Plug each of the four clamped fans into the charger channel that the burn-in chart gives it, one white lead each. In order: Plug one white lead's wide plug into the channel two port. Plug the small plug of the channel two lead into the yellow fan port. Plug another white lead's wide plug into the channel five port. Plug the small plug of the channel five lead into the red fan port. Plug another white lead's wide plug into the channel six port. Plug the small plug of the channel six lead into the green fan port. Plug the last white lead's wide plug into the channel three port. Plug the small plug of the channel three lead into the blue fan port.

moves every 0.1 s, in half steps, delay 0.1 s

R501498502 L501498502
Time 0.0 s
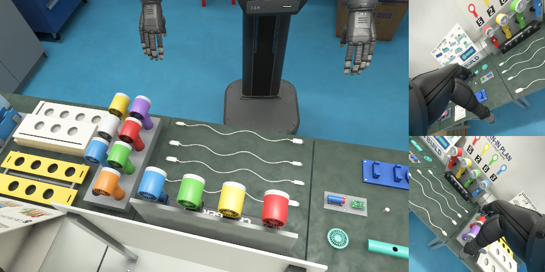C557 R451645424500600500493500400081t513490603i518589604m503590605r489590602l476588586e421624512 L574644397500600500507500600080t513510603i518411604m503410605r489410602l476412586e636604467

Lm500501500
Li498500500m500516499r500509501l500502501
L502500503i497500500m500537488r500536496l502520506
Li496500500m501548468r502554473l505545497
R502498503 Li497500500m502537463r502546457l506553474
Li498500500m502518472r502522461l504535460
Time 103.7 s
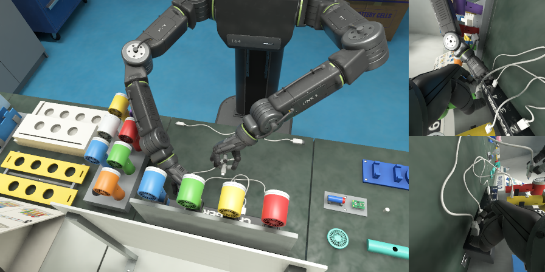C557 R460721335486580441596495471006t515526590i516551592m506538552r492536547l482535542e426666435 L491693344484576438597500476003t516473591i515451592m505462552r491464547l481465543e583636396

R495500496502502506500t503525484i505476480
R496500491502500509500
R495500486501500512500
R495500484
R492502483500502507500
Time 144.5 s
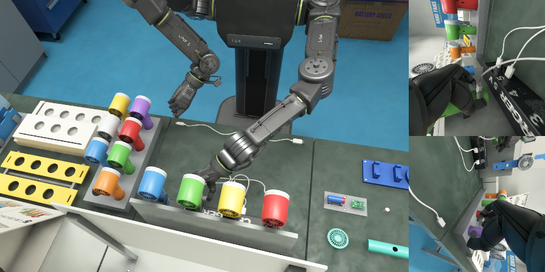C557 R452702409438577515476499403013t514521591i514558592m506537562r492533556l482533550e439611447 L473699324481570431597500474005t517474591i515450592m505462553r491463547l482464542e558659394

L508500517506500498500t499506501i499493500m500501504r500502502l500501501
L511500527510498497500t498504500m500500505r500501503l500502505
L512498536512498496500t497501500i499496500m500500505r500502505l501502506
L512498539510498497500m500500505r500501503l500501504
L511500534510500497500m500500504r500500502
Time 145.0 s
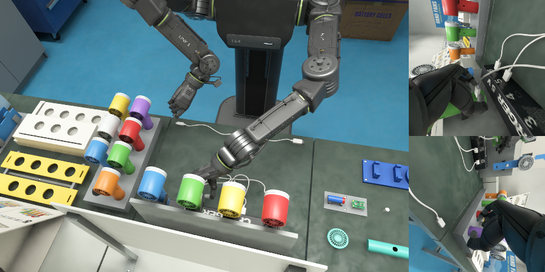C557 R452702409438577515476499403013t514521591i514558592m506537562r492533556l482533550e439611446 L474699327483573433597500475013t516479591i514443592m505463557r491465550l482466546e561656394

L507500530509500498500m500501504r500500502l500500501
L507500520
Ll500500501
L503498508502500499500r500500502l500500501
Ll500500501
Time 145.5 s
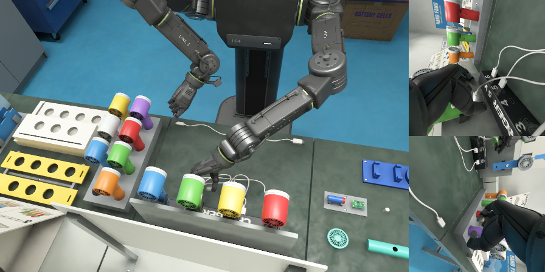C557 R452702409438577515476499403013t514521591i514558592m506537562r492533556l482533550e439611446 L475700332484576437597500475012t514478591i514443592m505464562r491466553l482467548e565653394

hold
Lr500501501
L501498502t500495500i500505500l501501501
L499498498
L500498497
L500498497i500505500
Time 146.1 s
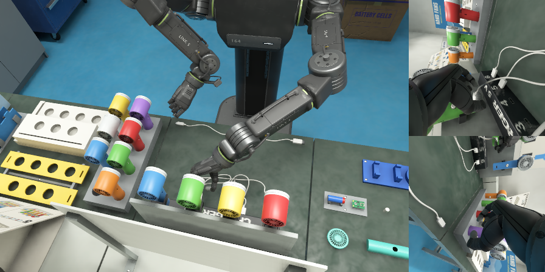C557 R452702409438577515476499403013t514521591i514558592m506537562r492533556l482533550e439611446 L475700332484577438597500475006t514474591i515447592m505464562r491467556l482467550e564653394

L500498497t500499500i500505500
Lt500499500
L500500497t500498500i500503500
L499500496t500497500
L500500493t500498500
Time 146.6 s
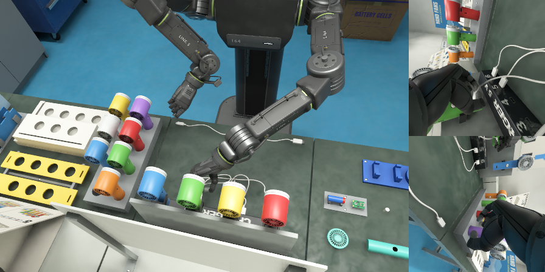C557 R452702409438577515476499403013t514521591i514558592m506537562r492533556l482533550e439611446 L475700331484577438597500475001t514472591i515452592m505464562r491467556l482468550e563654394

L500500490t501497498i501504498r500500499l500500499
L500500490t500499500i500500499r500499500l500499500
L500500487t500498500
L498500487i499498501l500500501
L498500484t499501501i500499501
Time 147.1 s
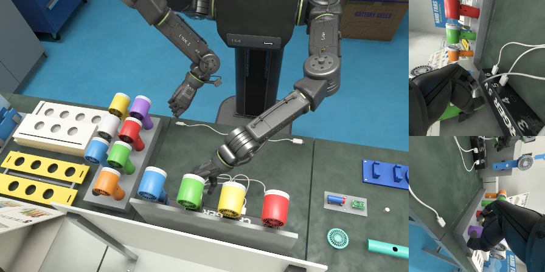C557 R452702409437577515476499403013t514521591i514558592m506537562r492533556l482533550e439611446 L475700329484577438597500475000t516469590i516454590m505464562r492466556l482467550e561656394

L498502481t499498499i501503499m500500499r500500499l500500499
Lt499494498i501506498m500500497r500500497l500500498
Lt498492496i501508497l501500498
Lt498492497m500500497l501500498
Lm500500497r500500498l501499498
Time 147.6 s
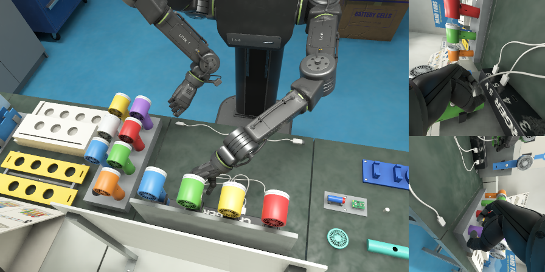C557 R452702409438577515476499403013t514521591i514558592m506537562r492533556l482533550e439611446 L474700328484577438597500474000t518467588i517457588m505464559r492466553l482467548e559658394

Lt498494498i500504499r500500498
L502500486t498495499i500503500m500500497r500500498l500500498
Lt497496499l500500499
L501498492t497501501i499497502m500500501r500500501
L500498497t496509504i498489504m500500504l500501502
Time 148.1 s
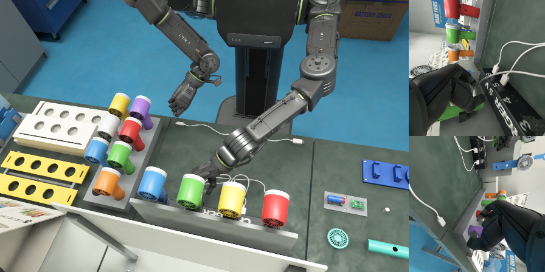C557 R452702409437577515476499403013t514521591i514558592m506537562r492533556l482533550e439611446 L474700328484577438597500474000t518466587i517458587m505464556r492466551l482466546e559658394

L502496503t496513504i497483504r500500504
L502490513t496514504i497482504l500501502e516472501
L510472530500496500500t495514503i497484503m500500502r500500502e533448500
L520456553500494500500t495512501i499494501m500500503r500500501l500500502
L531454577500482500500t499503499i500500501
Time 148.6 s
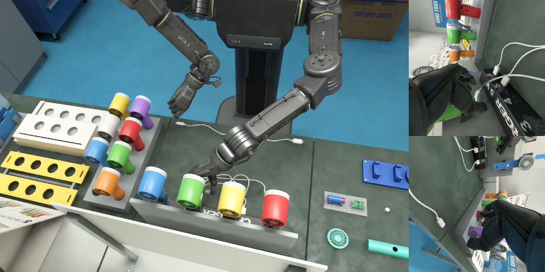C557 R451703408438577515476500403013t514521591i514558592m506537562r492533556l482533550e439611446 L474698330485576437597500476017t514481591i514439591m505464560r492466555l482468548e562654394

L543466590500470500500t500498499i500503500e536366528
L550486595502462499500t501496500e531380534
L552496591504458499500e534422525
L544500582503460500500t501499500e535460513
L538498567501466502500
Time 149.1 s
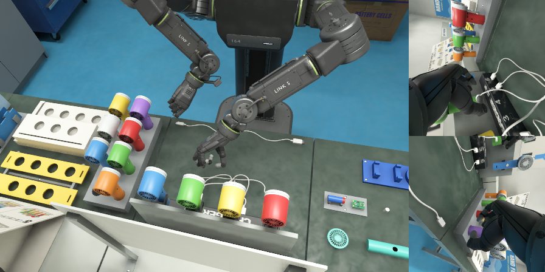C557 R452702409438577515476499403013t514521591i514558592m506537562r492533556l482533550e439611447 L483693347499576436600499497016t514481591i514441592m505464562r492466555l482468550e570631398

L524496545498476501500
L514496525500488500500
hold
hold
hold
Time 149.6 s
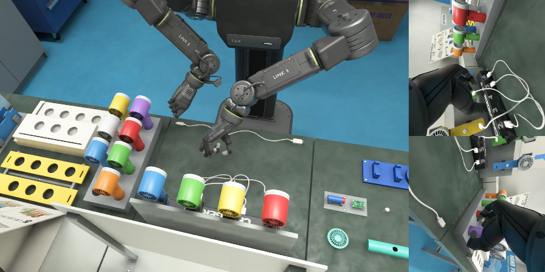C557 R452702409438577515476499403013t514521591i514558592m506537562r492533556l482533550e439611447 L487693354507576436599500510016t514481590i514441592m505464562r492466555l482468550e574628399

hold
hold
L526502515500486500500
L555506529500472500500
L581508541500460500500
L593510547500454500500
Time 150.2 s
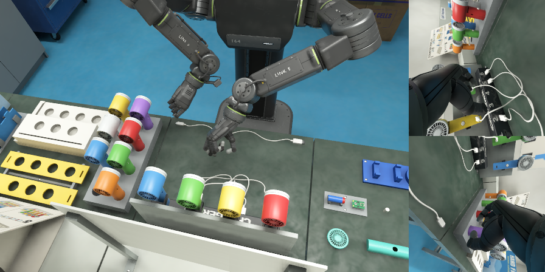C557 R452702409438577515476499403013t514521591i514558592m506537562r492533556l482533550e439611447 L492694356512577437598500518016t514481590i514441592m505464562r492466555l482468550e576628399

L597510549500450500500e536490508
L597512549500450500500e532488509
L597512549500450500500e527488509
L597512549499450498500e524490509
L597512549500450497500e518484511
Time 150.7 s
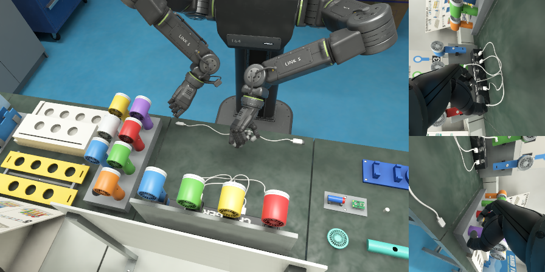C557 R452702409438577515476499403013t514521591i514558592m506537562r492533556l482533550e439611447 L512696366531577444587501549016t514481590i514441592m505464562r492466555l482468550e585626400

L597512549500450497500e506468518
L599510548500450497500e495452526
L599512548500448497500e484442532
L599510548500448497500e478438537
L598510546500448497500e472440539
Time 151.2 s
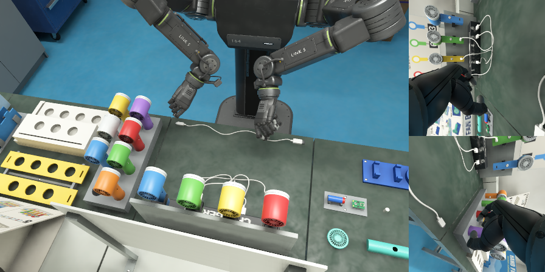C557 R452702409438577515476499403013t514521591i514558592m506537562r492533556l482533550e439611447 L532699375548577458566500576016t514481590i514441592m505464562r492466555l482468550e587620404

L594510544500450500500e470442540
L587510539500452500500e465448539
L573512527502452499500e457458533
L559512515500454497500e455470524
L538508507500466497500e462484513
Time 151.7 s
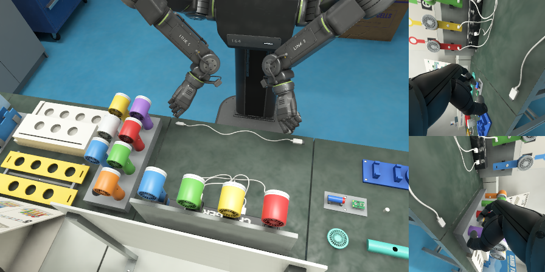C557 R452702409437577515476499403013t514521591i514558592m506537562r492533556l482533550e439611447 L550701383559577476537500593016t514481590i514441592m505464562r492466555l482468550e582609412

hold
hold
hold
hold
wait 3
L500500500
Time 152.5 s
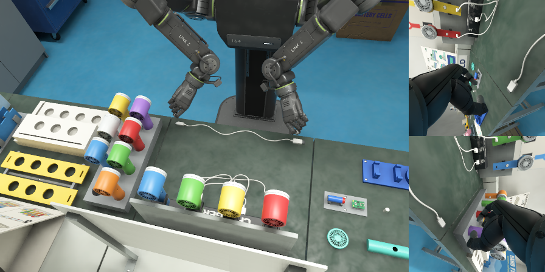C557 R452702409438577515476499403013t514521591i514558592m506537562r492533556l482533550e439611447 L554702384562576483526500596016t514481590i514441592m505464562r492466555l482468550e578607414

hold
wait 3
R501504502 L501504502
R501516502e499518498 L501518502e499518498
R501534502e499536498 L501536502e499538498
R500554503e500554497 L500554503e498554497
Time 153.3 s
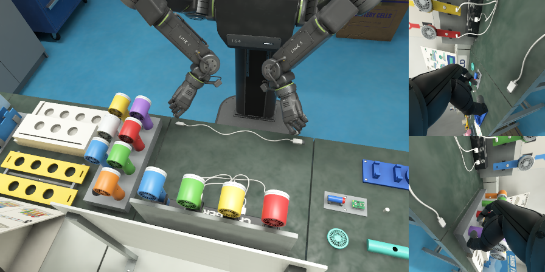C557 R452703409437577515476499403013t514521591i514558592m506537562r492533556l482533550e439612446 L553703383562576483526500596016t514481590i514441592m505464562r492466555l482468550e577607414

R500564503e500564493 L500564503e495564494
R500562503e501562494 L500562503e496562495
R501560502e501562494 L501560502e499562496
R501552502e500556500 L501552502e503556500
R501538502e499546508 L501538502e508544507
